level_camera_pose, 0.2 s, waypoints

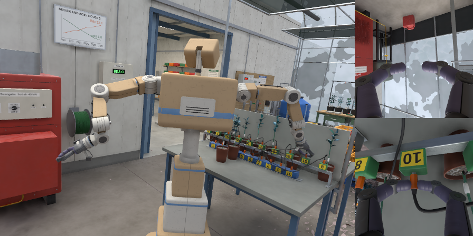R 947 474 1535, 59 75 30, -44 -1 90, 7, tips 0 -12 130, 0 12 131. L -547 456 1079, -83 51 -22, 25 0 -97, 25, tips 0 21 130, 0 -20 131. Base. Camera 625, 2 18 98, 100 -9 0
R737619634559575530456499590007t500500500i500500500 L363614520417551478525500403025t500500500i500500500 B500500500

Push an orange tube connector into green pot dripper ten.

R736623634559575530456499590000t500523482i500465468 L363614520416551478525500403025i500499500
